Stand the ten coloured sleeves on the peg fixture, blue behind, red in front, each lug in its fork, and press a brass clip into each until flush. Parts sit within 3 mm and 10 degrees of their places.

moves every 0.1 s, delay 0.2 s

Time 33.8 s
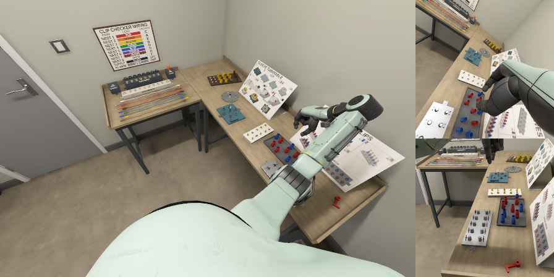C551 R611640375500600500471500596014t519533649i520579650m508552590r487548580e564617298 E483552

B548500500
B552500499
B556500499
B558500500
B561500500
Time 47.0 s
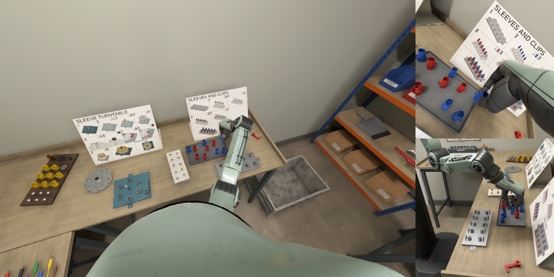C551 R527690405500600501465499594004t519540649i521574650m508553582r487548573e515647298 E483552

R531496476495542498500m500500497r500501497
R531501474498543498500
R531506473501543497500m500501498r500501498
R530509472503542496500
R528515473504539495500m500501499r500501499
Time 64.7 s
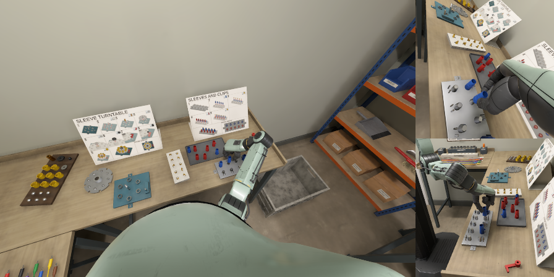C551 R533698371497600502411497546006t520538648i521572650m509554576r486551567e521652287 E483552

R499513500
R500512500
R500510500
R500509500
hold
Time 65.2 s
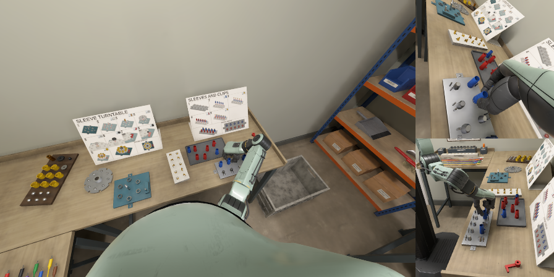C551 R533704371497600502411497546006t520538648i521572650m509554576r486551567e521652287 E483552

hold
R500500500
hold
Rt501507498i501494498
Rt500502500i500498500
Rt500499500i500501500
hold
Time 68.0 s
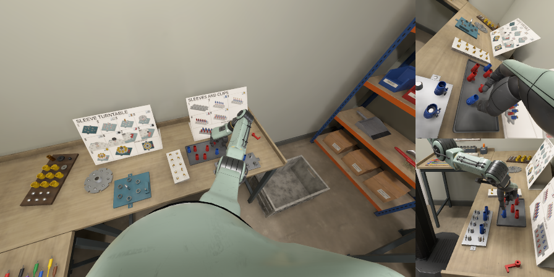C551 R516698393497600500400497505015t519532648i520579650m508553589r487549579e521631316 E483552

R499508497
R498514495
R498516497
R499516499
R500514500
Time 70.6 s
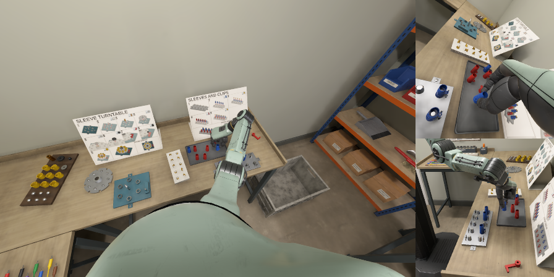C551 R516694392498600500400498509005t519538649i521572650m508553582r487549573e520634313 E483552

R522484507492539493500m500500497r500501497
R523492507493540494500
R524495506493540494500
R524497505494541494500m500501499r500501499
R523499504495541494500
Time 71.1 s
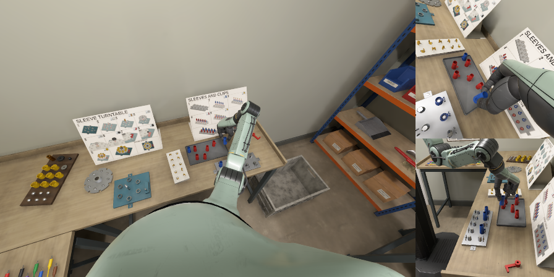C551 R527681394506599484427515567005t519538649i521572650m508553577r487550568e520638308 E483552

R523500502496541495500
R523500501496541495500
R523501500497541495500
R523502499497541494500
R523503497498541494500
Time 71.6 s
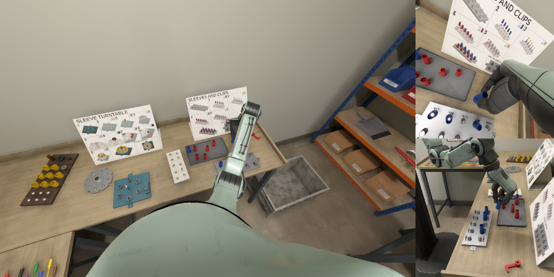C551 R540680395497596472497528596006t519538649i521572650m508554576r487551567e519641306 E483552

R522503496498540494500
R521503494499540494500
R521503493499541493500
R520504491500541492500
R520504489500540492500
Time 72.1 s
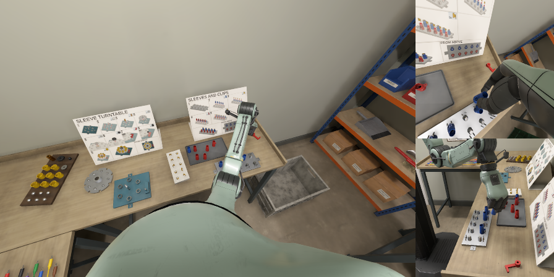C551 R552680394484596476568528568006t519538649i521572650m508554576r487551567e517641306 E483552

R519505488501540491500
R518507487501540489500
R517509486502539488500
R516513486502537488500
R514522486502532488500
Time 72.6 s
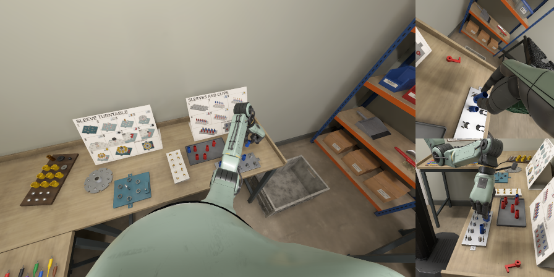C551 R563683389486599491599514500006t519538649i521572650m508554576r487551567e516639309 E483552

R510529488501525489500
R505529493500514494500
R501522498
R500511500
R500503500
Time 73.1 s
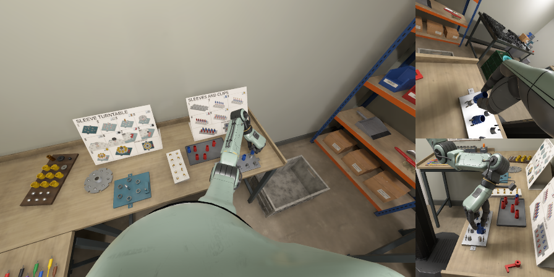C551 R570695382502600498587497450006t519538649i521572650m508554576r487551567e516636312 E483552

hold
hold
R500504500500504500500
R500509501500506500500
R500512501500504500500
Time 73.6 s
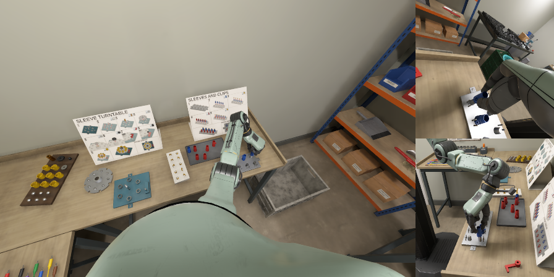C551 R570698383502600498587497450006t519538649i521572650m508554576r487551567e516636313 E483552

R499513500
R499512500
R500510499
R500506499
hold
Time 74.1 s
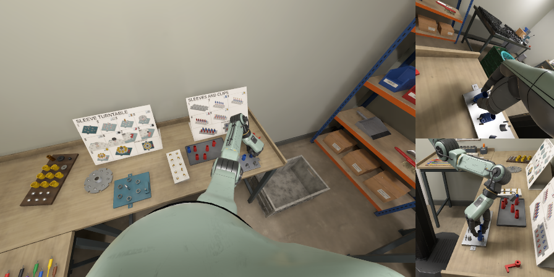C551 R570705383502600498584497445006t519538649i521572650m508554576r487551567e517632316 E483552

hold
R500500500t501504499i501496499
Rt499500500i500499500
Rt500499500i500501500
Rt500499500
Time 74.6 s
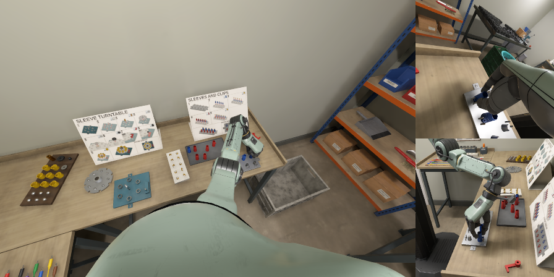C551 R570706383502600498584497445006t519538649i522572650m508554576r487551567e517632316 E483552

Ri500501500
Rt500499500i499501500
Rt500495500i499506500m500500501r500500501
R500499500m500501504r500498506
R500491500t501497500m500498508r500499506
R499481501500499500500t501500500m500498509r500499506
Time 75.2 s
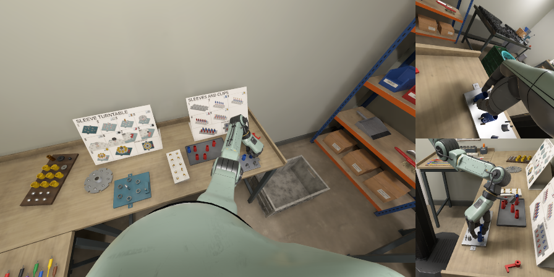C551 R570706383502600498584497445013t519534649i521576650m508554576r487551568e517632316 E483552

R490473504499491503500m500499507r500499506
R480470508498482507500t500501500m499501504r500499506
R470477513497473511500m499500503r500499504
R463486516496465513500
R460493516496461512500m500500502
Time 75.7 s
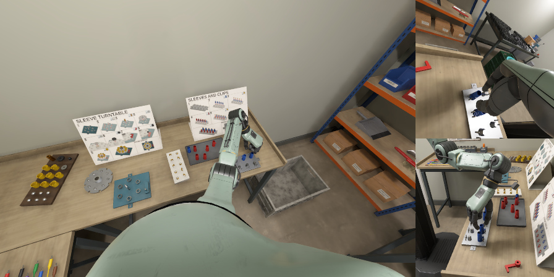C551 R564694385496600496592503462015t520533649i520580650m508553587r487549578e515636312 E483552

R459496515496459511500
R459498513497459511500
R458499512498459510500m500500501
R458500511499459509500
R458500510501459508500
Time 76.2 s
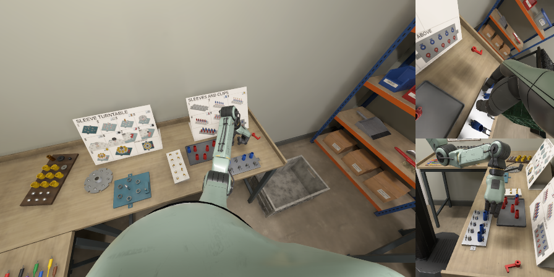C551 R541690393483596479591523534014t520533649i521580650m508553589r487548579e509642307 E483552

R457501508501459508500
R458501506502459507500
R457500505503459507500
R456500504504459507500
R456500503505459507500
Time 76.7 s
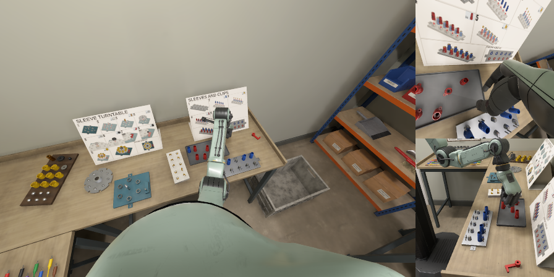C551 R519691397492595469537531588014t520533649i521580650m508552590r487548579e505645303 E483552

R456501501506459507500
R455501499508459507500
R455502498509459507500
R455503497510460507500
R455504496510461508500
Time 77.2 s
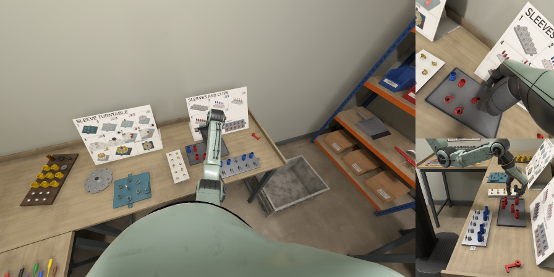C551 R495691398504598479460521589014t520533649i521580650m508552590r487548579e502647301 E483552

R458506495510465508500
R463509495510470508500
R475513496507480506500
R488516498504490504500
R496512499
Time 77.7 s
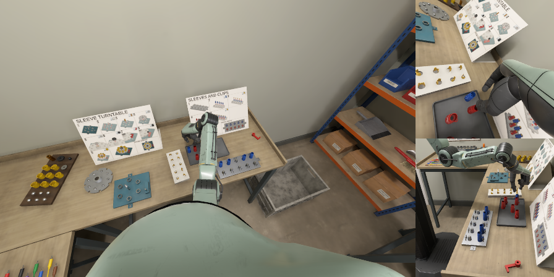C551 R473694396499600500412500547014t520533649i521580650m508552590r487548579e499647302 E483552

hold
hold
R498507498
R497513496
R498516496
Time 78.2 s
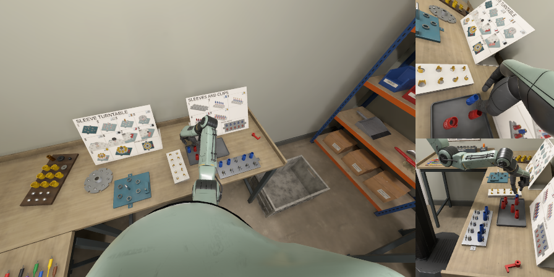C551 R470698396497600502410496543014t520533649i521580650m508552590r487548579e499647301 E483552

R499516499
R500515500
R500512500
hold
R500501500
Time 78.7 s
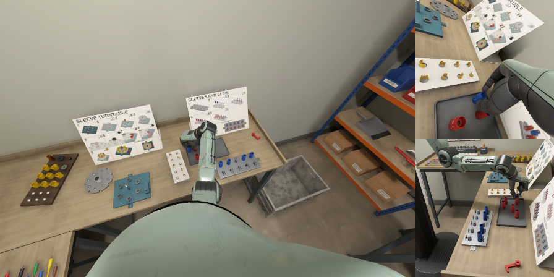C551 R470707395497600501410497543014t520533649i521580650m508552590r487548579e498648300 E483552

hold
hold
Rt500503500i500495500
Rt500505500i501494500
Ri501494500
Rt500504500i501494500
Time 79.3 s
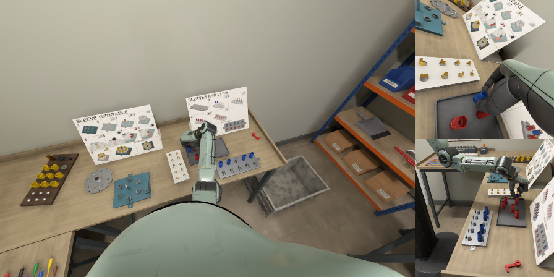C551 R470708395497600501410496543012t520534649i521577651m508552590r487548579e498648300 E483552

Rt499504500i500494500
Rt500502499i500497499
Rt501506498i501494497m500500497r500500498
R500499500t501509497i501491496m500499496r500500496
R500491500i501492497m500500496
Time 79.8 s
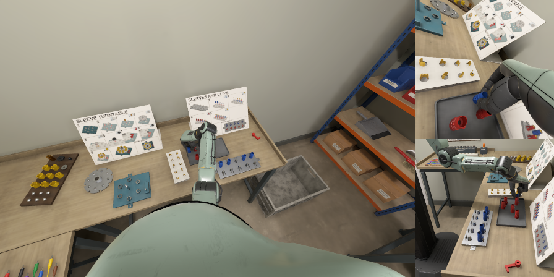C551 R470708395497600502410496543006t519537649i521572651m508553590r487548579e498648300 E483552

R500481500i501492498m500500496r500500496
R501468500500501500500m500500496r500500497
R504460500499504499500m500500496r500500497
R515459500495515496500m500500496r500501497
R526462500491526494500
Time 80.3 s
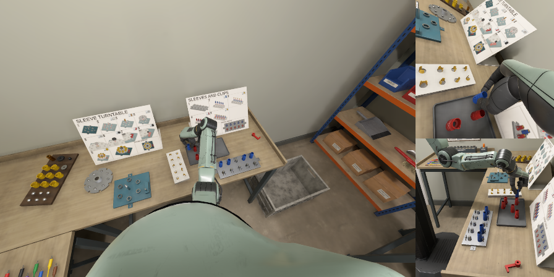C551 R470697395497600502410496544005t519538648i521572650m508553583r487549573e498648300 E483552

R533472499490534493500m500500496r500501497
R537484499490539493500
R537493498491541494500m500500497r500501497
R537496498492541494500m500501498
R537498496493541495500
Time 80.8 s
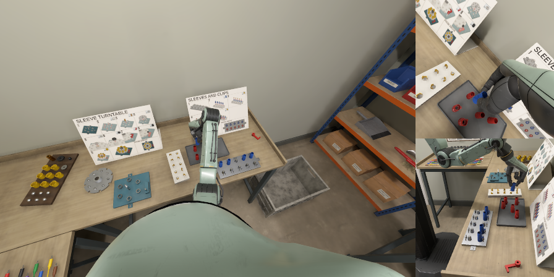C551 R488681394503599484457516589005t519538648i521572650m508553577r487550569e499649298 E483552

R537500495495542495500m500501499r500501499
R537501494497542494500
R537502493498542494500
R537503491499542494500
R536503490500541494500
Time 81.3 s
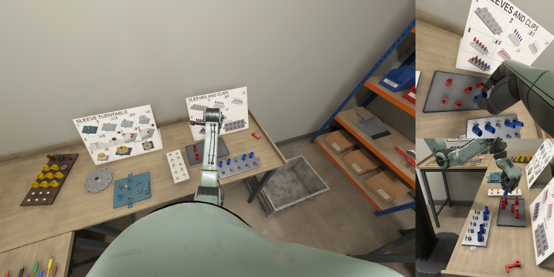C551 R506681391495597476526524593006t519538648i521572650m508554576r487551567e500650296 E483552

R535504488501541494500
R535505487502542493500
R535506486503542492500
R534506485503541491500
R533509483504540490500
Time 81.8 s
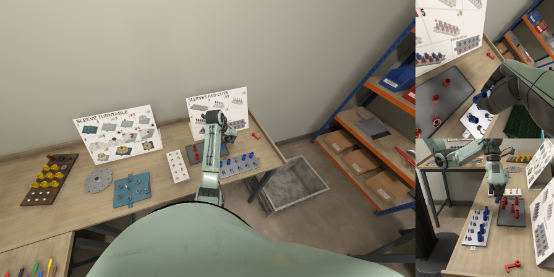C551 R526683385488598486587517546006t519538648i521572650m508554576r487551567e501651295 E483552

R533513482504540489500
R528520482503536490500
R522526484502529491500
R512528490501517494500
R504523496500506498500
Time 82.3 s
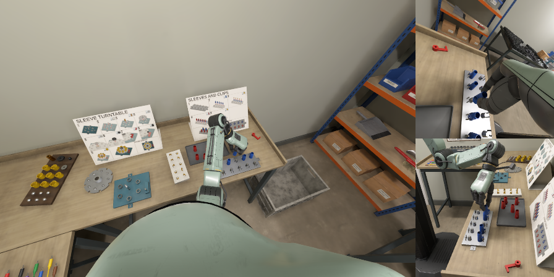C551 R543690376500600499597500477006t519538648i521572650m508554576r487551567e502650296 E483552

R500513499
hold
hold
hold
R500505500500496500500
R501509500500493500500
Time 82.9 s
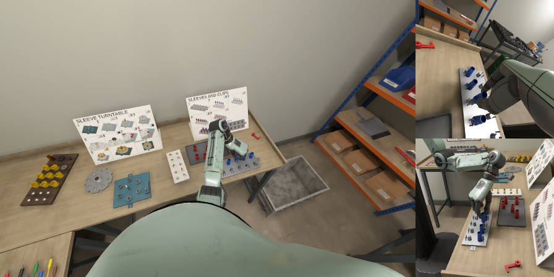C551 R545698375503600499594497467006t519538648i521572650m508554576r487551567e502650296 E483552

R501512500500495500500
R500512500
R500512500
R500510500
R500506500
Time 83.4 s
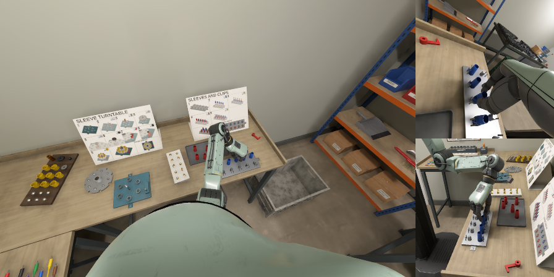C551 R545703375503600499596497473006t519538648i521572650m508554576r487551567e502652294 E483552

hold
hold
Rt501504499i501496499
Rt499500500i500499500
Rt500499500i500501500
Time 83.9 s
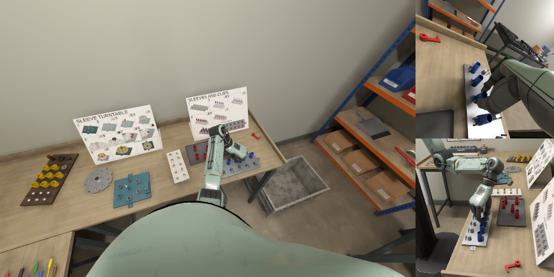C551 R545706375503600499596497474006t519538648i521572650m508554576r487551567e502652294 E483552

hold
Rt500499500i500501500
Rt500499500i499501500
Rt500496500i499505500
R500498500
R500491500i499505500m500500502r500499503
R498483500500499500500m500501505r500497507
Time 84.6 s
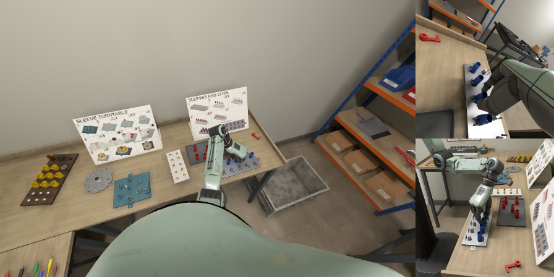C551 R545706375503600499596497474012t519534648i521576650m508554576r487551567e502652294 E483552

R490475498499496500500t501500500m500499505r500497508
R479473496498492499500m500498509r500498507
R467482494497487498500m500499507r500500506
R461493492497485498500m500501505
R467499493497487499500m500500503
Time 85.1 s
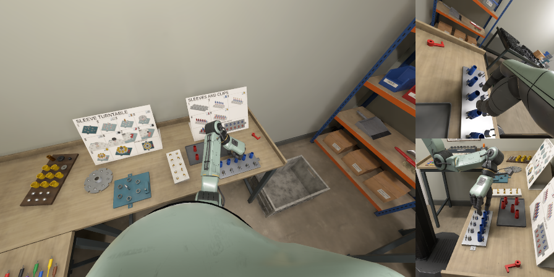C551 R539695373504600498598495482014t520532648i520580650m508552584r487548576e500653292 E483552

R477501495497490499500m500500502r500500501
R489502498m500500502
Rm500500502
hold
hold
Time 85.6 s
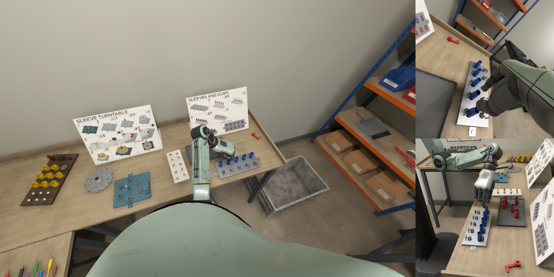C551 R526694371507600495600493500015t520532648i520580650m508553589r487548579e495656285 E483552

hold
R499500500500499500500t499495501i500507501m499500504
R500500500t499482503i503521503m498506526
Rt500468502i506534501m497533551
Rt501465499i506535498m499560552
Rt501472496i507524496m502563531
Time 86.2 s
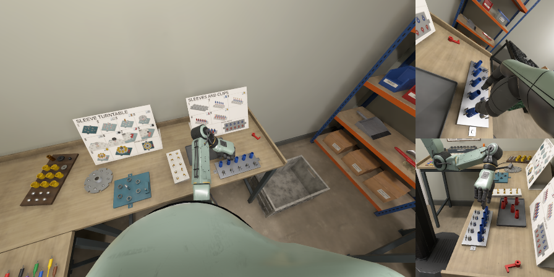C551 R526694371507600495600493501034t519521651i522595653m506554607r487548580e495656285 E483552

Ri505512497m502542509
Ri504504499m502519500
hold
hold
Rm500501500
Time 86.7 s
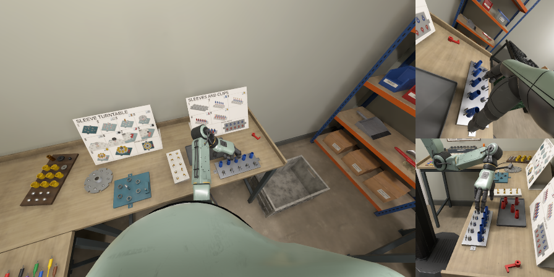C551 R526694371507600495600493501115t520488648i531625649m508624650r487548580e495656285 E483552

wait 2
R491499499500497500500t500506501i500498500m500498500
R480498497499494500500t500510501i500495501m500494500
R466497494498490499500t500512501i500492500m500491500
R455497492497485498500t499511500i500491500m500489500
R446496490497481497500t499511500i500490500m500489500
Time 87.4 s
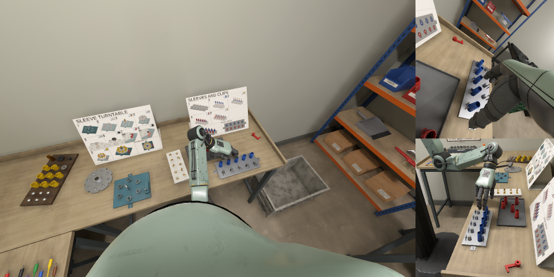C551 R520694370508600494599493508107t520495649i531621650m508622650r487548580e493657283 E483552

R440495489497477497500t500511500i500490500m500489500
R437494488496475496500t500511500i500490500m500489500
R438494486497474495500t500511500i500490500m500489500
R443494487498475495500t500511500i500489500m500489500
R451495488498478496500t500510500i500489500m500489500
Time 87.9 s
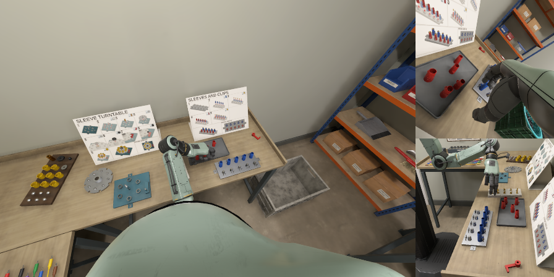C551 R489691364518598494587487547073t519512649i531605650m508604650r487548580e486660273 E483552

R464496491498484497500t500508500i500489500m500489500
R477497494499489498500t500508500i500489500m500489500
R488499498500494499500t500508500i500489500m500490500
Rt500498500i500499500m500499500
Rt500503499i500498499m500498499r500500499
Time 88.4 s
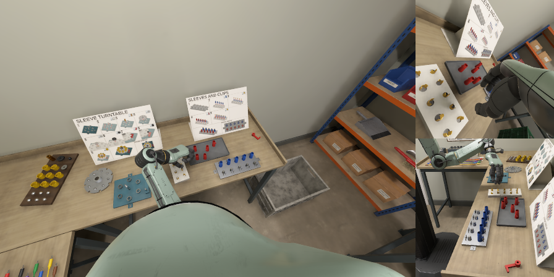C551 R469688359527596499566482573042t519526649i531587650m508587650r487548580e482661266 E483552

Rt500500499i500498500m500499500r500500501
Rt500504500i500496500m500496500
Rt500503501i500497501m500496501r500500501
Ri500497500
Rt500501500i500499500m500499500
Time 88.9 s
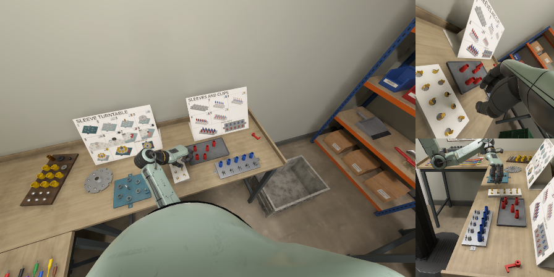C551 R469688359527596499566482573033t519530649i531582650m508581650r487548580e482661266 E483552

Rt500505499i500496499m500497499r500500498
R500500498500499502500t500502500i500498500m500498500r500500499
R499499496500497504500t500504500i500495500m500495500
R500505490500493508500t500503500m500496500r500500501
R500515482499488514500t500504500i500496500m500496500
R500523478499486516500t500502500i500499500m500499500
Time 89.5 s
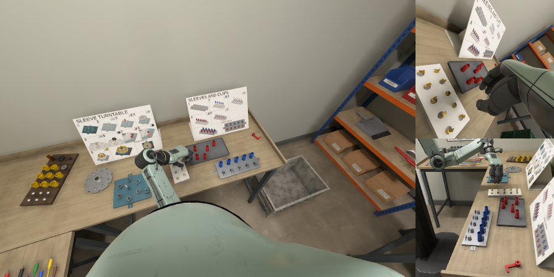C551 R468688358524597499565484574025t520534649i531578650m508578650r487548579e483662264 E483552

R500527480499488514500t500505499i500497499m500498499r500500498
R500526486499493509500t500502500i500499500m500499500r500500499
R500522494500497504500t500502500i500499500m500499500
R500514499t500504499i499498500m500497500r500500498
Rt500499500i500500501m500501500r500500501
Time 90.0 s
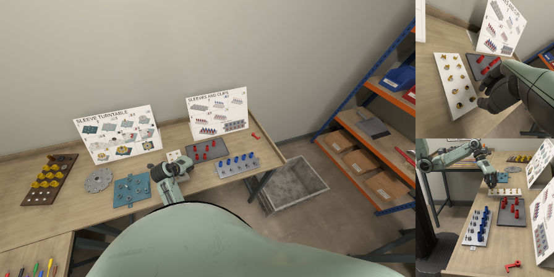C551 R467700349501600500550500586014t520540648i531573649m508573649r487548579e494665248 E483552

Ri500501500m500501500
hold
hold
R498504503
R496510507
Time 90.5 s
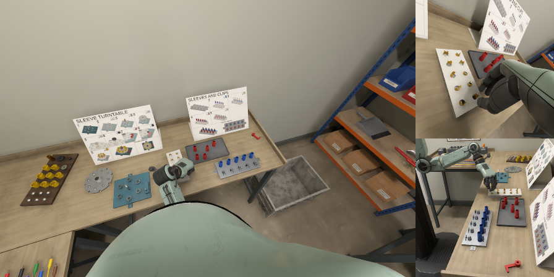C551 R467704349500600500550500587015t520539648i531573650m508573649r487548579e495665246 E483552

R497514507
R499515504
R500511501
hold
hold
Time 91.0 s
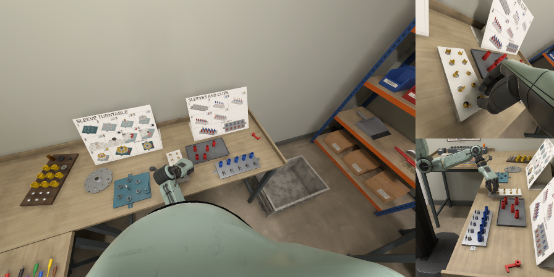C551 R466709351500600500550500587016t520539648i531574650m508573649r487548580e495665247 E483552

hold
Ri500501500
Rt500503500i500497500m500497500
Rt500504500i500496500m500496500
Rm500496500
Rt500504500i500496500m500496500
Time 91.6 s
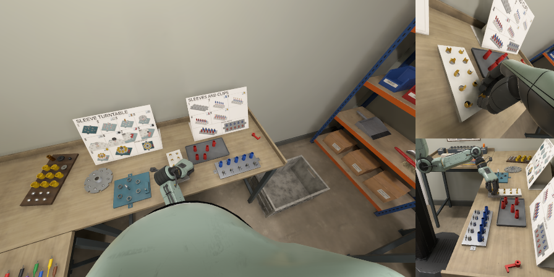C551 R466710351500600500550500587011t520541648i531572650m508571650r487548580e495665247 E483552

Ri500496500m500496500
Rt500503500i500496500m500496500
Rt500503500i500495500m500495500
Rt499503500i500495500m500496500
Rt499504500m500497500
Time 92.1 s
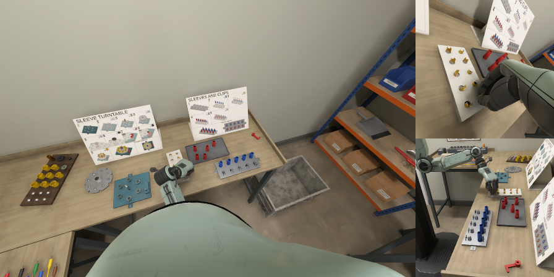C551 R466710351500600500550500587002t520545648i531566650m508566650r487548580e495665247 E483552

Rt500501499i500500499m500500499
R500498500t501503499i499500499m500499499r500500498
R500491500t501504499i499498500m500497499r500500496
R500480501
R505467504501498500500i500497499r500500497
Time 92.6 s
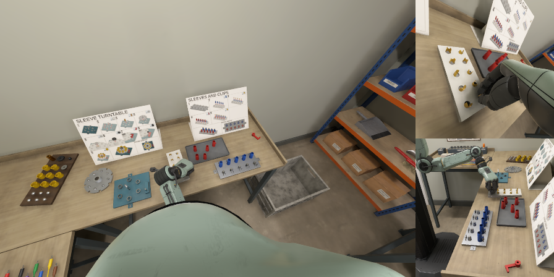C551 R466710351500600500550500587000t520547648i531564650m508564649r487548578e495665247 E483552

R513459508502496499500r500501498
R526460512500490498500
R538465515498484496500
R544477515498480494500
R545490514499479492500
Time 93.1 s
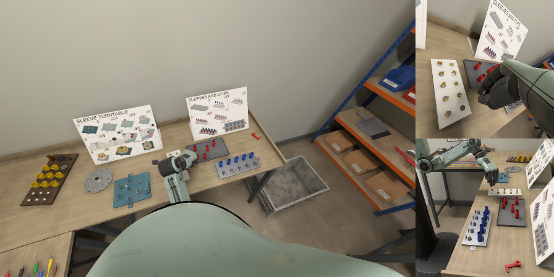C551 R475691355502600501539498592000t520547649i531563650m508563650r487549574e494665249 E483552

R545499513500479491500
R544504511501478490500
R543507509502479489500
R542510508503479488500
R541514508504480487500
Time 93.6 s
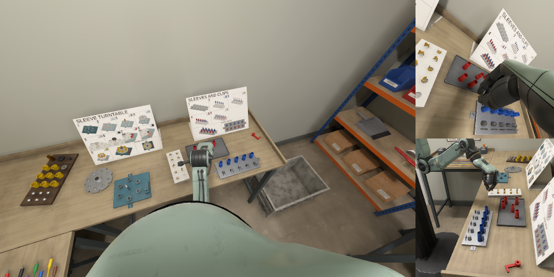C551 R500688362517599503499497600000t520547649i531563650m508563650r487549574e496664251 E483552

R536518507504483488500
R523519504503489491500
R510517501502495495500
R502509500
hold
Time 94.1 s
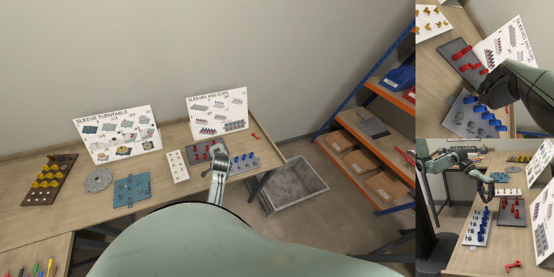C551 R518696366532593516469495595000t520547649i531563650m508563650r487549574e497665249 E483552

hold
hold
R500503500500501500500
R500505500i500499500r500500499
R499505500
R499504500
